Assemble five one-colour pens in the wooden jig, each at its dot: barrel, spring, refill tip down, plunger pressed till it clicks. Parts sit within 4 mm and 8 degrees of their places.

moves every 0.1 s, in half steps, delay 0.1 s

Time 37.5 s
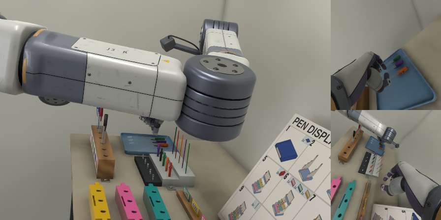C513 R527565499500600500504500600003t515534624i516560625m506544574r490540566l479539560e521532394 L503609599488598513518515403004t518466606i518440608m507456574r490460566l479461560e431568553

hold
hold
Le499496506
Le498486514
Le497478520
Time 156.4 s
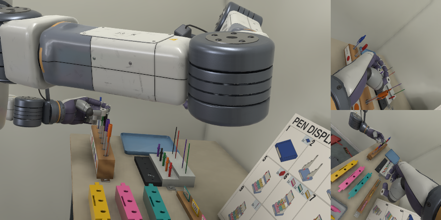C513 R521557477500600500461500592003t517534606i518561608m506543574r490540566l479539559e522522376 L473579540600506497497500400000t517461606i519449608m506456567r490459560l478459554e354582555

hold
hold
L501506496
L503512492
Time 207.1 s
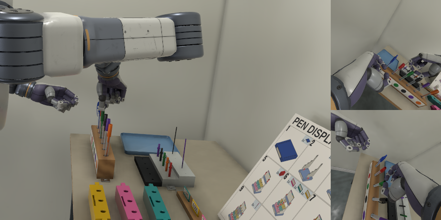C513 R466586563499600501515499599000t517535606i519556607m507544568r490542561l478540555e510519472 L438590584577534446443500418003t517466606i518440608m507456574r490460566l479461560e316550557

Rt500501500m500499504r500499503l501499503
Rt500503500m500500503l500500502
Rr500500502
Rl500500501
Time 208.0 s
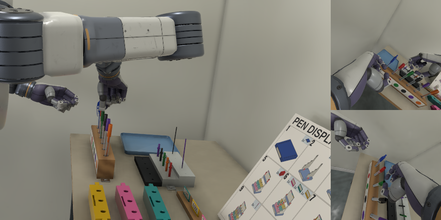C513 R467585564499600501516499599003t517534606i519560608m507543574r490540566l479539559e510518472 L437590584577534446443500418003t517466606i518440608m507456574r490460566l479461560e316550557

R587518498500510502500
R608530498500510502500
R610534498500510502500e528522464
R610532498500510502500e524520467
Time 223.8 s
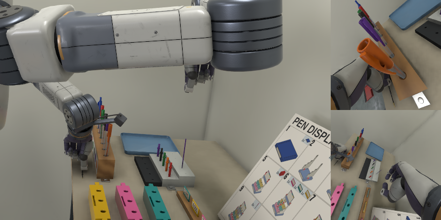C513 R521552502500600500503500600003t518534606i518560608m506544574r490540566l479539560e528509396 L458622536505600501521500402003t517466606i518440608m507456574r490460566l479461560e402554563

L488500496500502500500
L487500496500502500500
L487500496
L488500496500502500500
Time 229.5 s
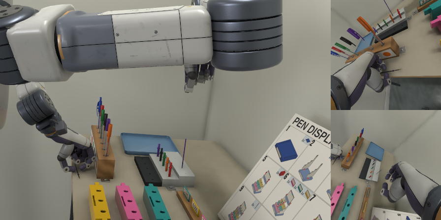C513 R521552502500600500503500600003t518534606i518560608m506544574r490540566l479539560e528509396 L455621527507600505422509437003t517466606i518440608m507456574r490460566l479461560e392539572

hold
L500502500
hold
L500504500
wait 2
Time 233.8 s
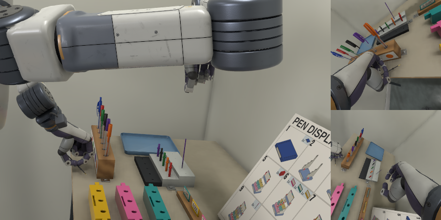C513 R521552502500600500503500600003t518534606i518560608m506544574r490540566l479539560e528509396 L455617527507600505422509438000t518461607i520449608m507456567r490458559l479459554e391536572

Re500502498 L494416509501514506500e474422512
L498404512501518508500e464412510
L498402512501520508500e461410504
L498402512502522511500e457410501
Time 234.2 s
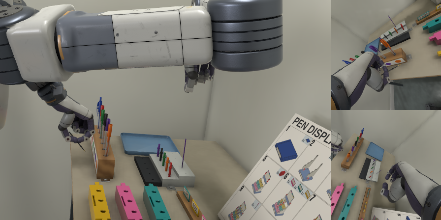C513 R521552502500600500503500600003t518534606i518560608m506544574r490540566l479539560e528509396 L454599529503600505416505446000t518461607i520449608m507456567r490458559l479459554e386522574

L500402514504522511500e456412495
L505408517507524509500e462418488
L511418520511526510500e468430487
L518436523516528511500
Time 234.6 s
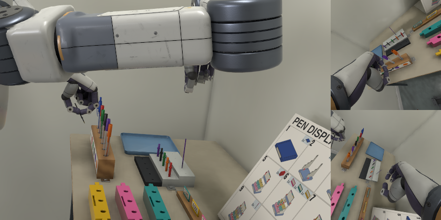C513 R521552502500600500503500600003t518534606i518560608m506544574r490540566l479539560e528509396 L454582531498600508409501458000t518461607i520449608m507456567r490458559l479459554e377505574

L522456526519526509500
L524470528521526508500
L524478526523526506500
L524480526524526504500
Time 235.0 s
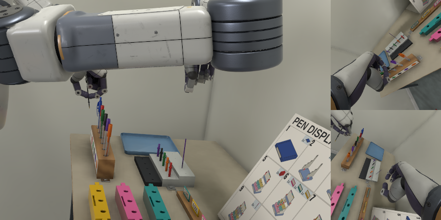C513 R521552502500600500503500600003t518534606i518560608m506544574r490540566l479539560e528509396 L458571538494597523402499478000t518461607i520449608m507456567r490458559l479459554e375496571

L526478527524526502500
L524480526524526502500e504480490
L522480526524526500500
L524480526524526500500
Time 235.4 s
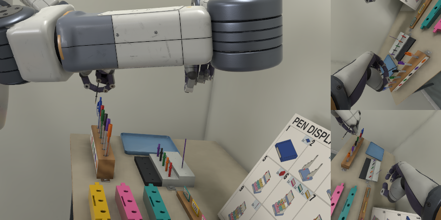C513 R521552502500600500503500600003t518534606i518560608m506544574r490540566l479539560e528509396 L463567544498592540400500496000t518461607i520449608m507456567r490458559l479459554e376493570

L522480526525524498500
L522480526523524498500
L522480526523526496500
L522482528523526496500
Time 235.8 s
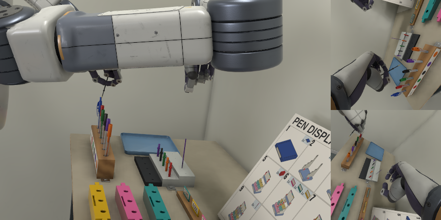C513 R521552502500600500503500600003t518534606i518560608m506544574r490540566l479539560e528509396 L468562549507584554401500513000t518461607i520449608m507456567r490458559l479459554e376490569

L522484528523526496500
L520488526521526493500e486500502
L520490524521528493500
L519496521522528491500
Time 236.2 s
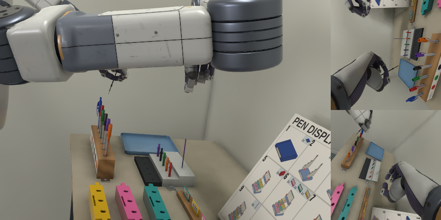C513 R521552502500600500503500600003t518534606i518560608m506544574r490540566l479539560e528509396 L472559554519575563404500529000t518461607i520449608m507456567r490458559l479459554e373490569

L519498521522528491500
L516504523520526491500
L516504523518528491500
L516502523518528489500
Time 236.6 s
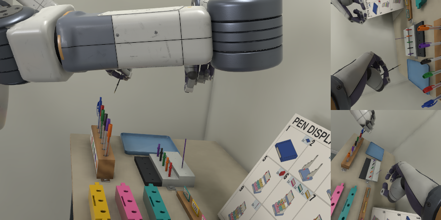C513 R521552502500600500503500600003t518534606i518560608m506544574r490540566l479539560e528509396 L477558560537563568413499549000t518461607i520449608m507456567r490458559l479459554e370493571

L517502521518528487500
L518502523516528487500
L518502523516528487500
L518502525516526487500
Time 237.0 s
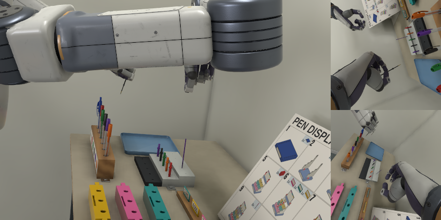C513 R521552502500600500503500600003t518534606i518560608m506544574r490540566l479539560e528509396 L482558564555551566424500565000t518461607i520449608m507456567r490458559l479459554e365500573

L516504523515528484500
L518502523515528484500
L516502523513528484500
L518502523513528482500
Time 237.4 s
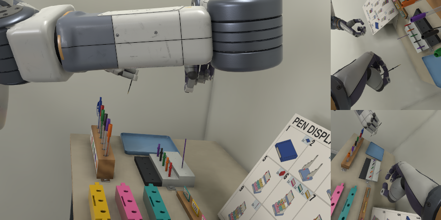C513 R521552502500600500503500600003t518534606i518560608m506544574r490540566l479539560e528509396 L486558568572538559437499578000t518461607i520449608m507456567r490458559l479459554e361510576

L518504525513528482500
L518504525513528482500
L516502525511526482500
L513504520507520485500
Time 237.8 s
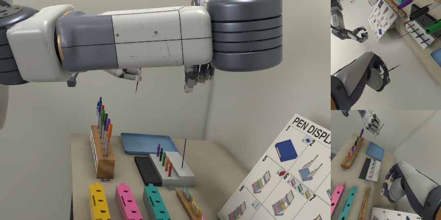C513 R521552502500600500503500600003t518534606i518560608m506544574r490540566l479539560e528509396 L490558573586523546453498588000t518461607i520449608m507456567r490458559l479459554e358525577

L510502514504514488500
L507500505503508494500
hold
hold
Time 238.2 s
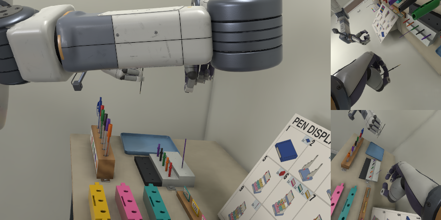C513 R521552502500600500503500600003t518534606i518560608m506544574r490540566l479539560e528509396 L492558575591516539461498592000t518461607i520449608m507456567r490458559l479459554e359535576

hold
hold
R493494517500498500500
R486488538500494500500
R475480565500492500500
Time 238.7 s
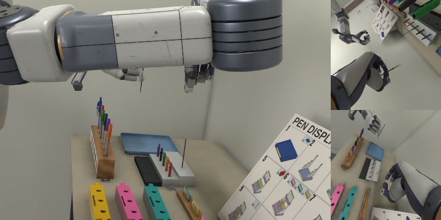C513 R521552502500600500503500600003t518534606i518560608m506544574r490540566l479539560e528508397 L492558575591516538461498592000t518461607i520449608m507456567r490458559l479459554e359535577

R468474584500490500500e504470586
R462468597502490500500e499470601
R461466601502488500500e493470604
R461468601502488502500e487474605
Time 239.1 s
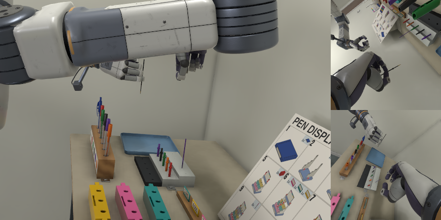C513 R515547518499600500497500600003t518534606i518560608m506544574r490540566l479539560e529503413 L492558575591516539461498592000t518461607i520449608m507456567r490458559l479459554e359534577

R461468601500488502500
R461468601500490500500
R461468601502488500500
R461468601502488500500
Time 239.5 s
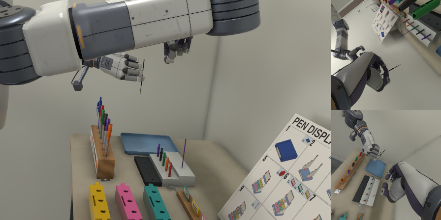C513 R507541539498600499488500599003t518534606i518560608m506544574r490540566l479539560e526499434 L492558575591516539461498592000t518461607i520449608m507456567r490458559l479459554e359535577

R461470601502488502500e454492604
R460476597500490502500
R461490591500492500500
R461510579500494500500
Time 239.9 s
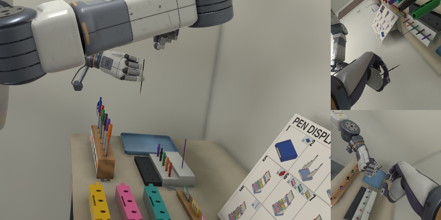C513 R499535559497600499480500598003t518534606i518560608m506544574r490540566l479539560e517498455 L492558575591516539461498592000t518461607i520449608m507456567r490458559l479459554e359535577

R467528563502496500500
R474534544
R483530528
R492518513
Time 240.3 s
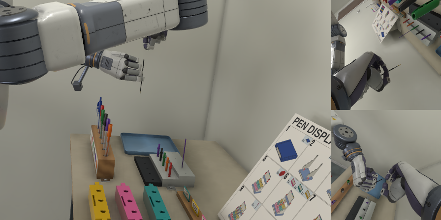C513 R492539572497600499477500597003t518534606i518560608m506544574r490540566l479539560e509502469 L492558575591516539461498592000t518461607i520449608m507456567r490458559l479459554e359535577

hold
hold
hold
hold
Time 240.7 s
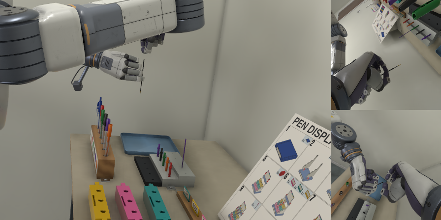C513 R490541574497600500477500597003t518534606i518560608m506544574r490540566l479539560e508503470 L492558575591516539461498592000t518461607i520449608m507456567r490458559l479459554e359535577

R499508504
R497516506
R497522508e497504506
R499520506
R499518504
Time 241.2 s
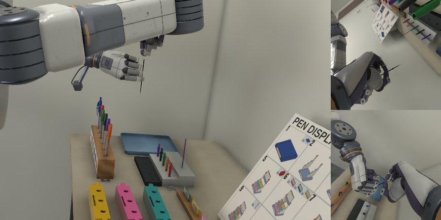C513 R490543575497600500477500597003t518534606i518560608m506544574r490540566l479539560e508504471 L492558575591516539461498592000t518461607i520449608m507456567r490458559l479459554e359535577

R500516502
R500510500
hold
hold
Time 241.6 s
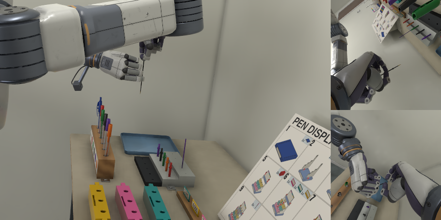C513 R490547575497600500477500597003t518534606i518560608m506544574r490540566l479539560e508505471 L492558575591516539461498592000t518461607i520449608m507456567r490458559l479459554e359535577

R500500500
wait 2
Li500502498
Lt500498499i500502499m500500501r500500501l500500501
hold
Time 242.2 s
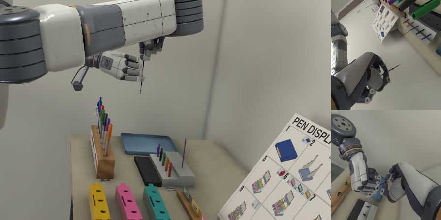C513 R490547575497600500477500597003t518534606i518560608m506544574r490540566l479539560e508505471 L492558575591516539461498592000t518461606i519448608m507456567r490458559l479459554e359535577

Li500502499m500500502r500500502l500501502
Lt500499499m500500502
Lm499500502r500501502
Li500501499m499500502l501500501
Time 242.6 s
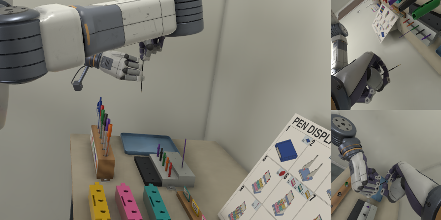C513 R490547575497600500477500597003t518534606i518560608m506544574r490540566l479539560e508505471 L492558575591516539461498592000t518461606i519449608m507456569r490459561l478460556e359535577

Lr500500502
R498500500 Lm500500502r500500501l501500501
R496500499 Lr500500501
hold
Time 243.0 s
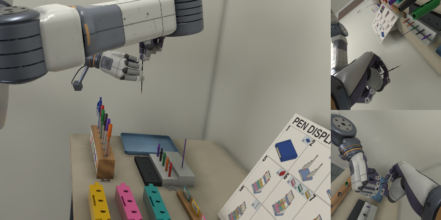C513 R490547575497600500477500597003t518534606i518560608m506544574r490540566l479539560e508505471 L492558575591516539461498592000t518461606i519448608m506456570r490459563l479460557e359535577

hold
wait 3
R498500498503500496500
R498500498503500494500
R498500498503500494500
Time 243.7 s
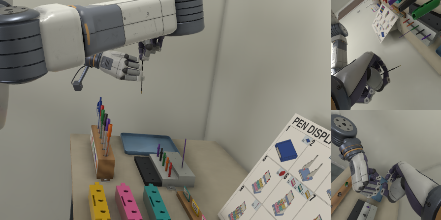C513 R489547575498600501477499597003t518534606i518560608m506544574r490540566l479539560e508505471 L492558575591516539461498592000t518461606i519448608m506456571r490459563l479460557e359535577

R498500498503500494500
R498500498505500495500
R498498498505500495500
R498498498503500494500
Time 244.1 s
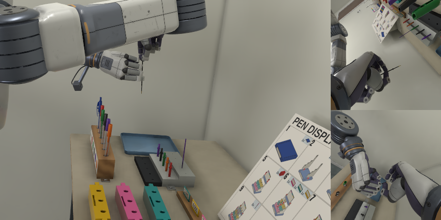C513 R489547575502600503477497597003t518534606i518560608m506544574r490540566l479539560e509504470 L492558575591516539461498592000t518461606i519448608m506456571r490459563l479460557e359535577

R500500498503500494500
hold
R500500500
hold
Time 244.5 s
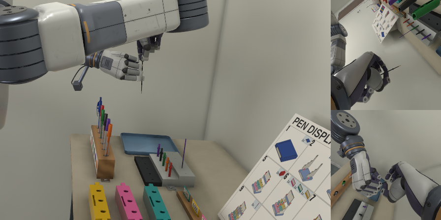C513 R489547574505600505477496597003t518534606i518560608m506544574r490540566l479539560e509503468 L492558575591516539461498592000t518461606i519448608m506456571r490459563l479460557e359535577

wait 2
Rt500504500i501495500
hold
Rt500504500i500495500
Ri500495500
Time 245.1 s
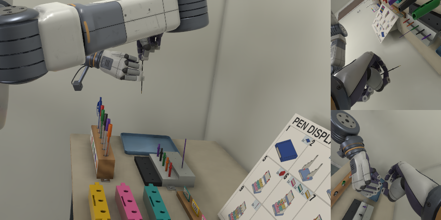C513 R489546575505600505477496597000t518537606i519556608m506544574r490540566l479539560e509503469 L492558575591516539461498592000t518461606i519448608m506456571r490459563l479460557e359535577

Ri500495500
Rt500497500i500499500
Rt500501499i501497498m500500499l500500499
Rt500505498i501495497m500500497r500500497l500500497
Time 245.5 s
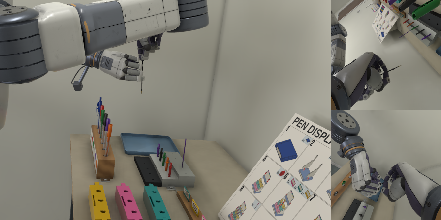C513 R489546575505600505477496597000t518538606i519552608m506544574r490540566l479539560e509503469 L492558575591516539461498592000t518461606i519448608m506456571r490459563l479460557e359535577

Rt500506498i501494497
Rm500500497r500500497l501500497
Rm500500497r500500497l501501498
Rt501506497m500500497r500500497l501501498
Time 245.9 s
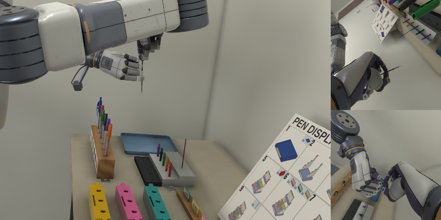C513 R489546575505600505477496597000t517538606i519551608m506544571r490540563l479539557e509503469 L492558575591516539461498592000t518461606i519448608m506456571r490459563l479460557e359535577

Rm500500497r500500497l500500498
Rm500500497r500500497l500500498
hold
Rm500500497r500501498l500501498
hold
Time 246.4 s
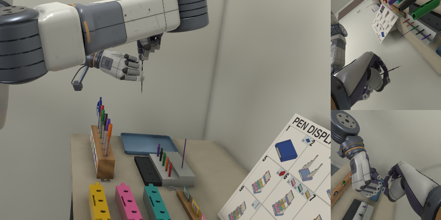C513 R489546575505600505477496597000t518538606i519551608m506544567r491540559l479540554e509503469 L492558575591516539461498592000t518461606i519448608m506456571r490459563l479460557e359535577

hold
Rm500501498r499501499l500501499
hold
R500500500
Rr500501499
hold
hold
Rr500502499
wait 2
Lt500499500
Lt499500500i500501500
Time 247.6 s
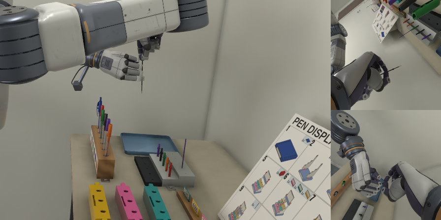C513 R489546575505600505477496597000t518538606i519551608m506545563r490543556l478542551e509503469 L492558575591516539461498592000t518461606i519448608m506456571r490459563l479460557e359535577

Lt500502500i500498500
Lt500505500i499495500
Lt501508500i499489500m500500501r500500501l500500501
Lt500505501i499491500m500500502r500500502
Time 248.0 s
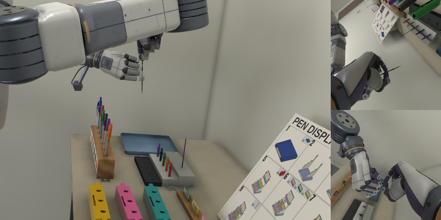C513 R489546575505600505477496597000t518538606i519551608m506545563r490543556l478542551e509503469 L492558575591516539461498592000t517463606i519446608m506456571r490459563l479460557e359535577

Lt500503500l500500502
Lm500500502r500500502
hold
Ll500501501
hold
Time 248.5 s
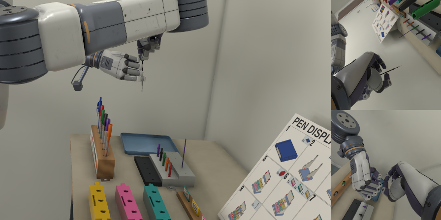C513 R489546575505600505477496597000t518538606i519551608m506545563r490543556l478542551e509503469 L492558575591516539461498592007t518469606i518437608m506456574r490459566l478461560e359535577

hold
L486502498
L470504497
L456506497497496506500
R498498500 L451504500492490511500
L451500504489482516500
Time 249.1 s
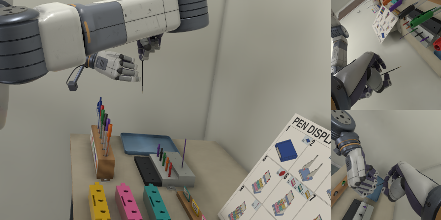C513 R489546575505600505477496597000t518538606i519551608m506545563r490543556l478542551e509503469 L487559574590518539460498592007t518469606i518437608m506456574r490459566l478461560e354534576

L450500510486474522500
L449500512486472524500
L451500514484472526500
L453502515482472525500
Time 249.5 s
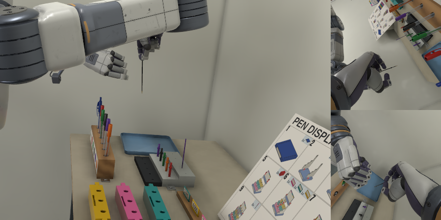C513 R489546575505600505477496597000t518538606i519551608m506545563r490543556l478542551e509503469 L478560576582531549449500586007t518469606i518437608m506456574r490459566l478461560e347519575

L457500513480470523500
L462504512478472523500
L468502509478474523500
L478502511483476519500
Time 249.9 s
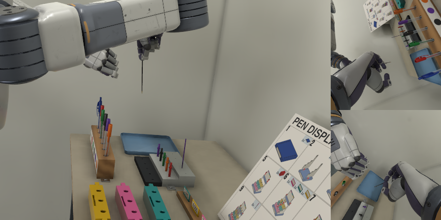C513 R489546574505600505477496597000t518538606i519551608m506545563r490543556l478542551e509503469 L467561579563552558432501573007t518469606i518437608m506456574r490459566l478461560e347500571

L485502506485480516500e519452483
L489502504486484512500e510476491
L487502504484484513500e505486495
L487502506481480515500e507484493
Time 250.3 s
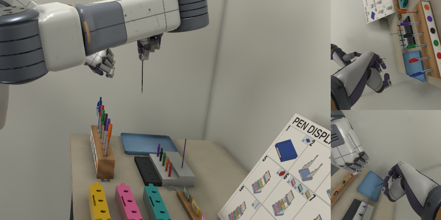C513 R489546574505600505477496597000t518538606i519551608m506545563r490543556l478542551e509503469 L463562581548565559422500562007t518469606i518437608m506456574r490459566l478461560e350489568

L485504506477476516500e507484493
L483506505473474516500e505486493
L481504507471474514500e498498498
L480504509471474514500e491516507
